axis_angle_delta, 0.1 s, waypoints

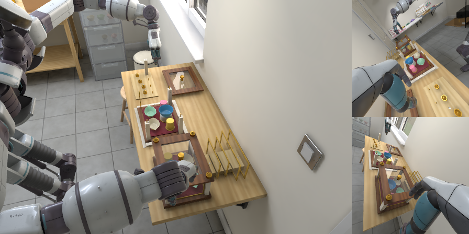R 628 -560 236, 0 -1 -100, 71 71 0, 90, tips 21 3 153, 34 113 154, 9 113 155. L 708 320 211, 2 0 -100, -3 100 0, 20, tips 21 -30 153, 23 -86 155, 8 -54 93. Base. Camera 479 -1037 1067, 19 69 -70, 97 -25 1

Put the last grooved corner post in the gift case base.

right position: 0.0 0.0 0.0; gripper: 9.0; thumb: 0.0 0.0 0.0; index: 0.0 0.0 0.0; middle: 0.0 0.0 0.0
left position: -1.6 7.0 -1.1; rotation: 0.55 -0.30 0.78 2.4; gripper: 2.0; thumb: 0.0 0.0 0.0; index: 0.0 0.0 0.0; middle: 0.0 0.0 0.0
base: 0.0 0.0 0.0
